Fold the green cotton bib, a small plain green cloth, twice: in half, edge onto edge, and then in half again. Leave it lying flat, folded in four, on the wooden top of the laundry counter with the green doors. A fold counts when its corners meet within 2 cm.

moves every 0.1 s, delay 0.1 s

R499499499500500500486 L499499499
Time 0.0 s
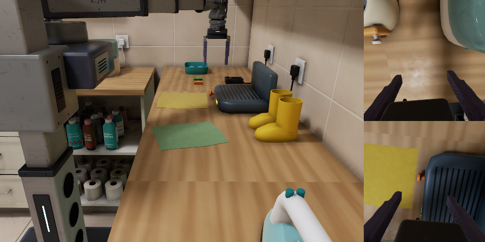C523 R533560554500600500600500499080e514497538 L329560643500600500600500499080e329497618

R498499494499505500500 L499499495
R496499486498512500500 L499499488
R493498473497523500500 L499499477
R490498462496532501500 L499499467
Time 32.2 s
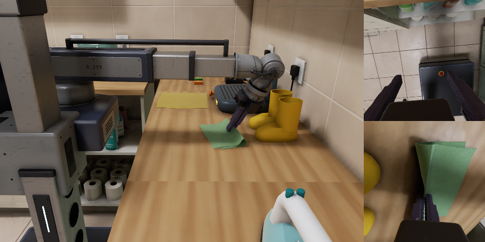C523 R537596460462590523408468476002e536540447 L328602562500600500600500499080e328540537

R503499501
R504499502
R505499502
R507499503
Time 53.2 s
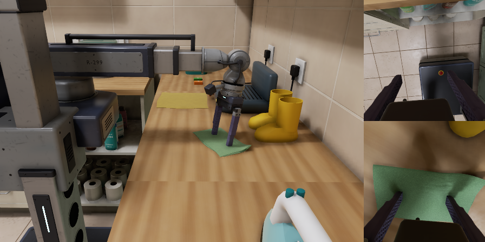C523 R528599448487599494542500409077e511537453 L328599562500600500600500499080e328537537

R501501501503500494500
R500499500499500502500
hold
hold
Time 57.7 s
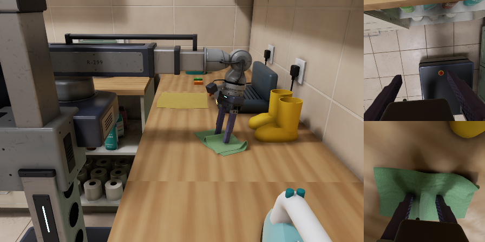C523 R528598448483598492542500409040e514537454 L328599562500600500600500499080e328537537

R499500500502501498500
R500500500502501497500
R500500500501500496500
R499500501501500496500
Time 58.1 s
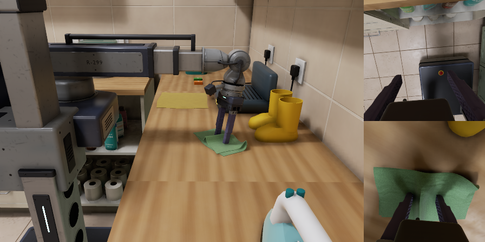C523 R528599448486599494541500409040e512537452 L328599562500600500600500499080e328537537

R499500501502500495500
R500499500500500500500
R500499501500500501500
hold
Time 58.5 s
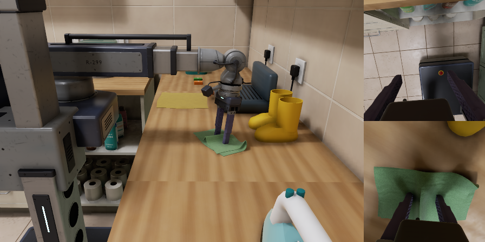C523 R528599448488599495541500409040e511537452 L328599562500600500600500499080e328537537

R499499501500500500500
hold
R500499501
hold
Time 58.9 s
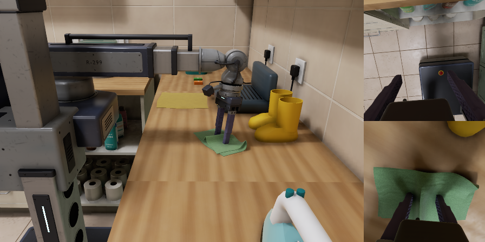C523 R528599448488599495541500409040e511537452 L328599562500600500600500499080e328537537

hold
hold
hold
R500499500500500500537
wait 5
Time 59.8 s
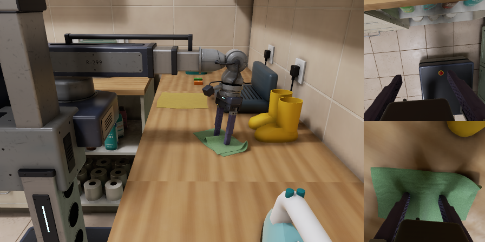C523 R528599447489599495541500409059e511537452 L328599562500600500600500499080e328537537

hold
hold
hold
hold
R500498502499500503500
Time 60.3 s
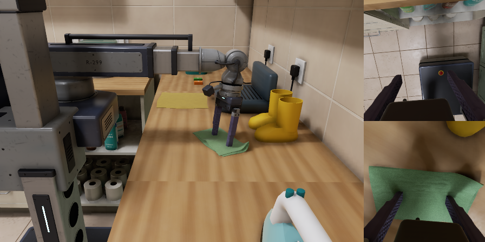C523 R528599447489599495541500409076e511537452 L328599562500600500600500499080e328537537

R500497503497500507500
R500495503496500511500
R499493502495500511500
R499494501497500508500
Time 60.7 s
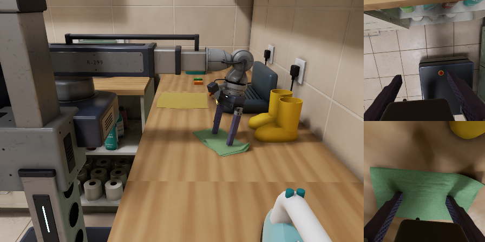C523 R529598448478597490541500409077e517537455 L328599562500600500600500499080e328537537

hold
hold
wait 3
R501499501499500499500
R503499502
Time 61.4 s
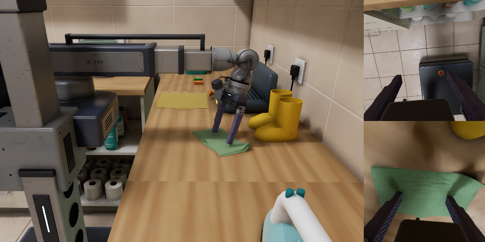C523 R529597448475596489541500409077e519537456 L328599562500600500600500499080e328537537

R503499503
R503499502
R503499502500499499500
R504500502
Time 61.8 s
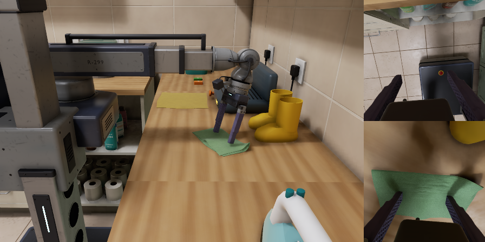C523 R530597449475596488542499409077e520537457 L328599562500600500600500499080e328537537

R503500503501500498500
R503500502
R502501501502500497500
R501501501501500497500
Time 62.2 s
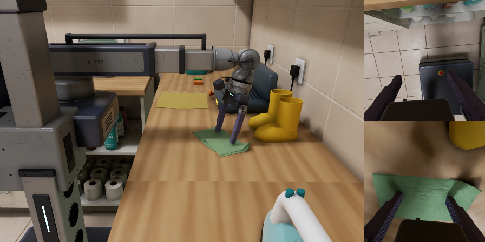C523 R531597450478597490542500409077e520537456 L328599562500600500600500499080e328537537

R500501501501500496500
R499500501501500497500
R500500500502500497500
R500500500502500497500
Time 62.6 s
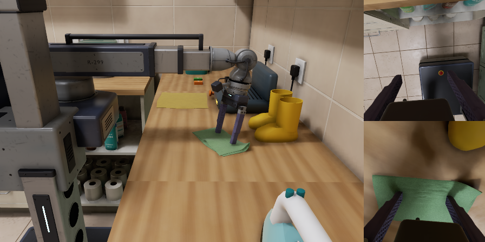C523 R532598450482598491542500409077e518537456 L328599562500600500600500499080e328537537

R500500501501500497500
R499500501501500497500
hold
R500500500501500498500
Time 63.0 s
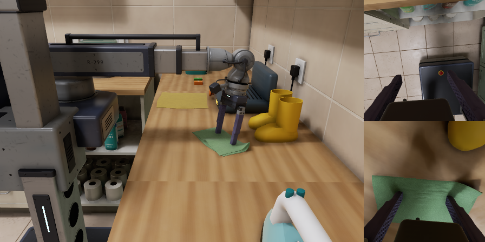C523 R532599450485599493542500409077e516537455 L328599562500600500600500499080e328537537

R500500501501500498500
R500500501501500498500
R500500501501500498500
R500500501501500497500
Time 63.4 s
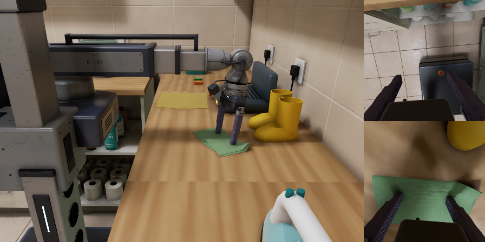C523 R532599450488599494542500409077e514537454 L328599562500600500600500499080e328537537

R500500501501500497500
R500499500500500500500
hold
hold
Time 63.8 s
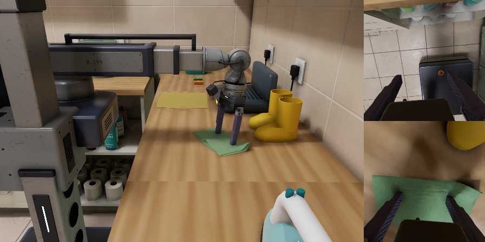C523 R532599450489599495542500409077e514537454 L328599562500600500600500499080e328537537

hold
R500499501
hold
R500499501500500500490
R500499501500500500490
R500499501500500500490
hold
R500499500500500500490
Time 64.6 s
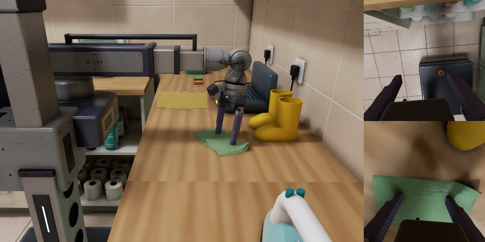C523 R532599450489599495542500409068e514537454 L328599562500600500600500499080e328537537

hold
hold
hold
hold
hold
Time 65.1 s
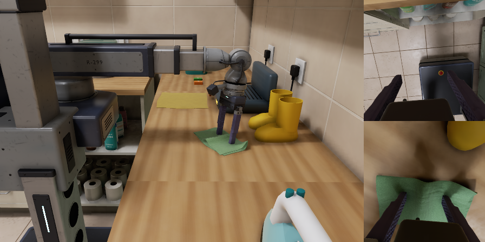C523 R532599450489599495542500409062e514537454 L328599562500600500600500499080e328537537

hold
hold
R500499500500500501490
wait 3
R499499501500500500497
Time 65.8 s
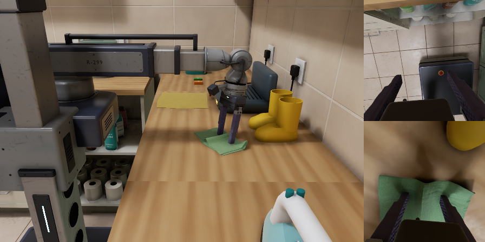C523 R532599450488599495542500409052e514537454 L328599562500600500600500499080e328537537

hold
hold
hold
R499499501500500500490
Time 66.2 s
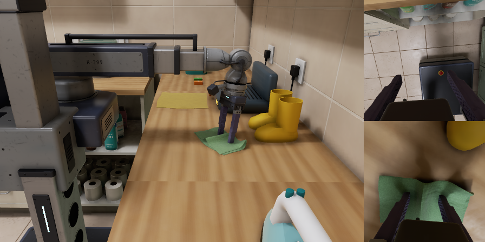C523 R532599450488599495542500409050e514537454 L328599562500600500600500499080e328537537

R499499501500500500490
R500499501500500500495
hold
hold
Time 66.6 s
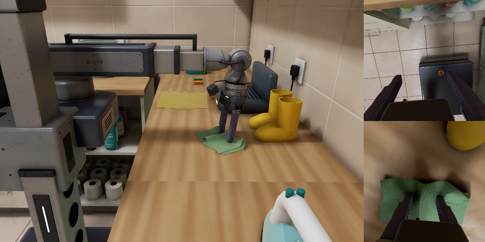C523 R532599450489599495542500409037e514537454 L328599562500600500600500499080e328537537

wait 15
R500499500500500500540
R500499500500500500540
R500499501500500500540
R500499501500500500540
R500499501500500500540
R500499500500500500534
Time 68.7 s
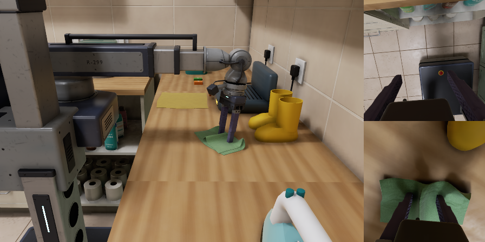C523 R532599450489599495542500409050e514537454 L328599562500600500600500499080e328537537

hold
hold
hold
hold
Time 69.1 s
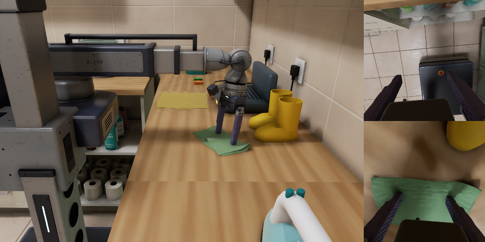C523 R532599450489599495542500409079e514537454 L328599562500600500600500499080e328537537

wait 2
R500499500500500500490
R500499500500500500490
R500499500500500500490
R500499501500500500490
R499499501500500500495
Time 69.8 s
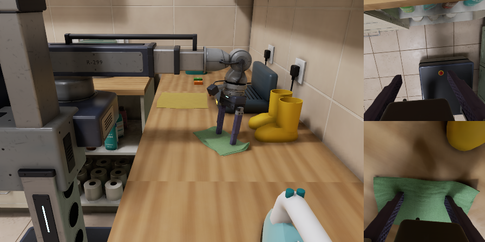C523 R532599450489599495542500409067e514537454 L328599562500600500600500499080e328537537

hold
hold
R500499500
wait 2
R500499500499500501490
hold
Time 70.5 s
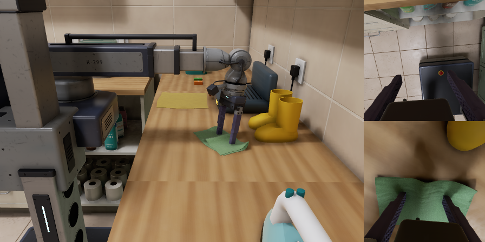C523 R532599450489599495542500409065e514537454 L328599562500600500600500499080e328537537

hold
R500499500500500500500
R500499500500500500492
hold
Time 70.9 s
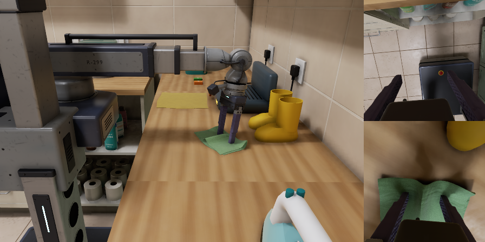C523 R532599450488599495542500409051e514537454 L328599562500600500600500499080e328537537

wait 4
R500499500500500500503
hold
R500499500500500500529
hold
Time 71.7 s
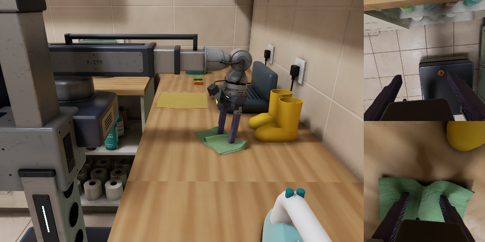C523 R532599450488599495542500409063e514537454 L328599562500600500600500499080e328537537

hold
hold
hold
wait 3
R499498501498500504500
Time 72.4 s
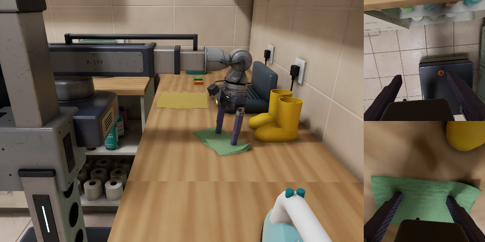C523 R532599450488599495542500409079e514537454 L328599562500600500600500499080e328537537

R499496501496500508500
R501496501496500509500
R503496501497501506500
R505497501
